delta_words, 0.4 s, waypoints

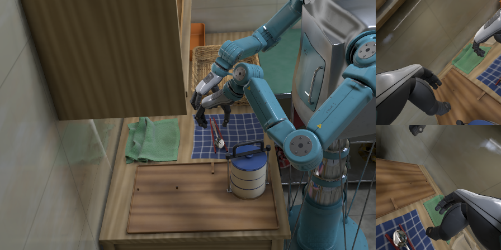R -4 1028 1369, 0 100 0, -94 0 -34, 47, tips 15 16 124, 21 77 126, 4 78 125. L 17 933 1155, 0 100 0, 99 0 -13, 46, tips 15 -16 124, 21 -78 125, 4 -78 125. Base. Camera 1221, -5 63 78, 100 7 0

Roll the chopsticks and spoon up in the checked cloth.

R down 1 away 2 tipaway 0 open 1t500500500i500500500m500500500 L up 1 away 4 tipaway 0 open 1t500500500i500500500m500500500 B482408434
